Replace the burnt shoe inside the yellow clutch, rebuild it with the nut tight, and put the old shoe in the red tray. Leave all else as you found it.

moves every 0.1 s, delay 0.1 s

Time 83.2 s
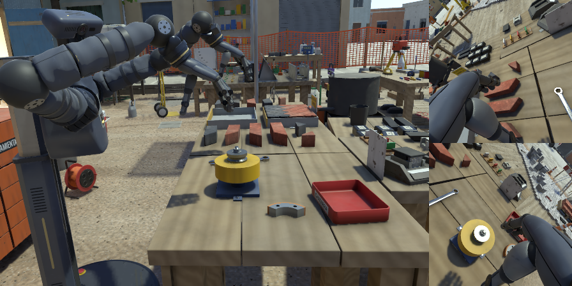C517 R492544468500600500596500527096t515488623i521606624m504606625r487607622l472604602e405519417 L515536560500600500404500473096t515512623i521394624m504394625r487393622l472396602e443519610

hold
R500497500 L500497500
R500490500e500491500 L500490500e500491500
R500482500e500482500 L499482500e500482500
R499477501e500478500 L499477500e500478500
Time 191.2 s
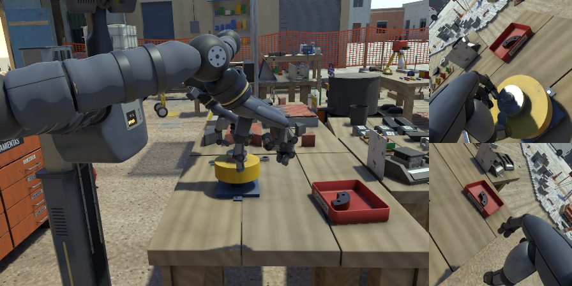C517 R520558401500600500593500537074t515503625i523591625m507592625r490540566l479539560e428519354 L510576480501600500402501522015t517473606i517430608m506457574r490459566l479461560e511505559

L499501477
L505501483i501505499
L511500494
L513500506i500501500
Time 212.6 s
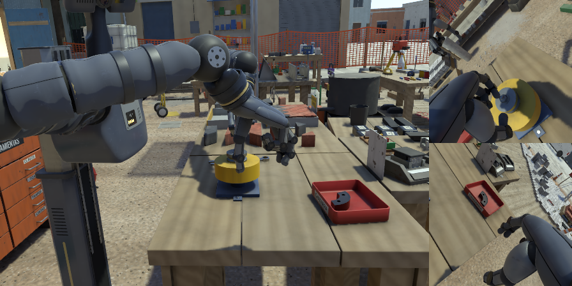C517 R520558400500600500593500538074t515503625i523591625m507592625r490540566l479539560e428519354 L513568491500600498518502598017t517475607i518430608m507456571r490459561l478460556e499521595

L501501553499491500500l500500502
L502505551499491501500r500500502
L502515550499491501500
L501524546499492501500
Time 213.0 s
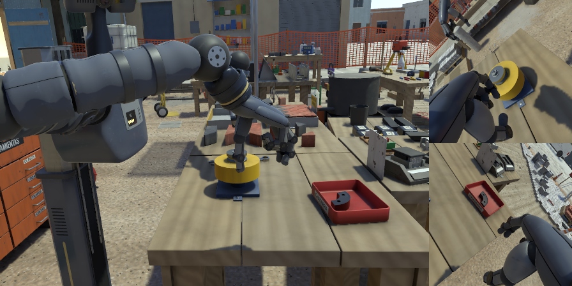C517 R520558400500600500593500538074t515503625i523591625m507592625r490540566l479539560e428519354 L513569515500600496504504600017t517475607i517431608m507457574r490460566l478460558e481527614

L502532539500494500500
L502534530500495500500l501501501
L501528521500496500500
L500518514
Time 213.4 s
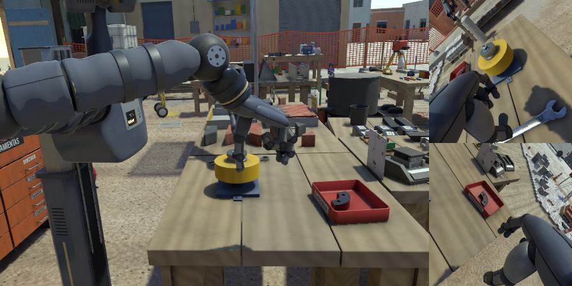C517 R520557401500600500593500538074t515503625i523591625m507592625r490540566l479539560e428519354 L513583530500600494495506600017t517475607i517431608m507457574r490460566l478461559e468533622

L500508506500499500500
hold
hold
hold
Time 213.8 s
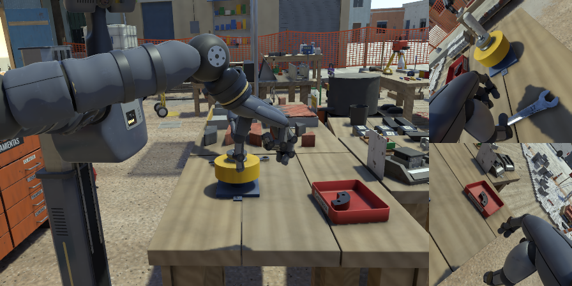C517 R520557401500600500593500538074t515503625i523591625m507592625r490540566l479539560e428519354 L513586533500600494493506600017t517475607i517431608m507457574r490460566l479461559e466533622

L500500500
Ri500501500
Rt500497500i500504500m499501500r500499503
Rt500492500i499509500m499506501r500497518l501498510
Rt500488499i498509500m498511501r497520547l500505533
Rt500489498i498507499m498512500r496552551l496534547
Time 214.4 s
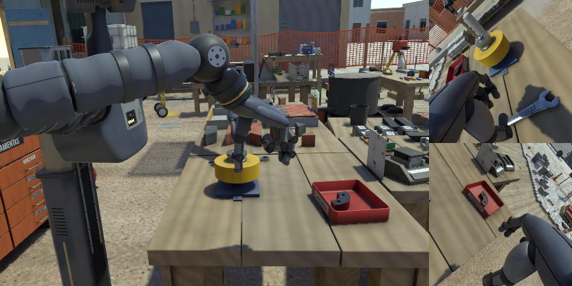C517 R520558401500600500593500538090t515494624i522600625m505598626r490539591l480536574e428519354 L513586533500600494493506600017t517475607i517431608m507457574r490460566l479461559e466533622

Ri499506499r496566531l492564530
Rm499504499r500546507l493557507
Rl498530493
Rm500501500r501506499l500509495
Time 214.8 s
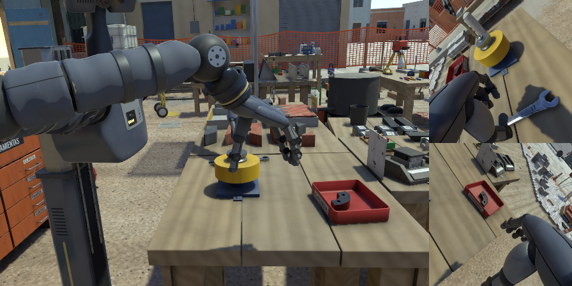C517 R520558401500600500593500538096t515488623i521606624m504606625r487604622l472601604e428519354 L513586533500600494493506600017t517475607i517431608m507457574r490460566l479461559e466533622

hold
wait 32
L500510500i500501500
L500520500
L500525500e504502499
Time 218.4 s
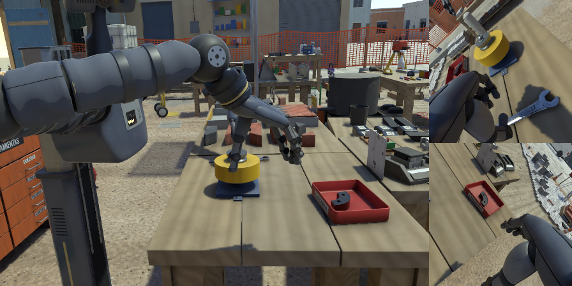C517 R520557401500600500593500538096t515488623i521606624m504607625r487607622l472602604e428519354 L513588533500600494493506600016t517475607i518431608m507457574r490460566l479461559e466533622

L501525500e504502498
L501521500e504503498
L500517500
L499514500
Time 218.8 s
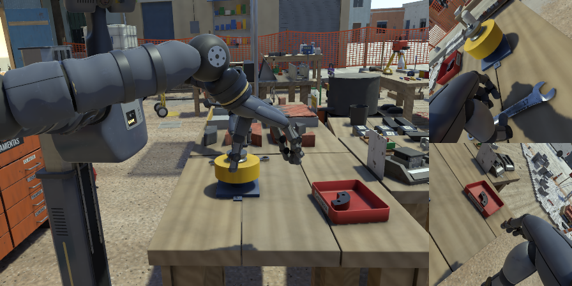C517 R520558401500600500593500538096t515488623i521606624m504607625r487607622l472602603e428519354 L513599533500600494493506600016t517475607i518432608m507457574r490460566l479461559e468535621

L499513500
L500512500
L500511500
L500507500
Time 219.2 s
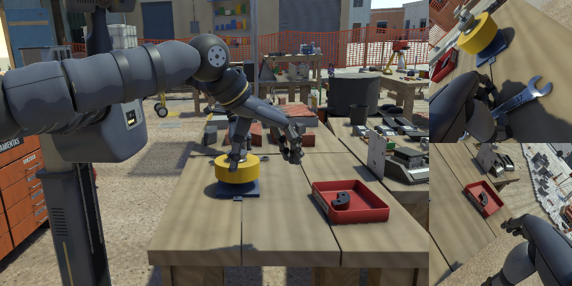C517 R520557401500600500593500538096t515488623i521606624m504607625r487607622l472602603e428519354 L513605533500600494493506600016t517475607i518432608m507457574r490460566l479461559e469537621

hold
hold
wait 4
Rt500514502i500488501m500492500r500493500l500494503 Lt500495500i500505500
Rt500518502i500484501m500488500r500488500l500490505
